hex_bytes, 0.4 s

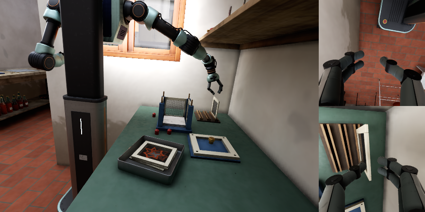R 450 225 1242, 37 93 -3, 93 -37 -7, 23, tips 0 -20 146, 12 20 147, -12 20 146. L -590 233 1267, -2 100 2, -1 2 -100, 32, tips 0 25 145, 12 -24 147, -12 -24 147. Base. Camera 437, 2 28 96, 100 -7 0

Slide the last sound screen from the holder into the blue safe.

7F17BD8CB7E17F781BD1D8008008008008008008008008008047F9806808804800BE78008008008008008008008008007F88027FF
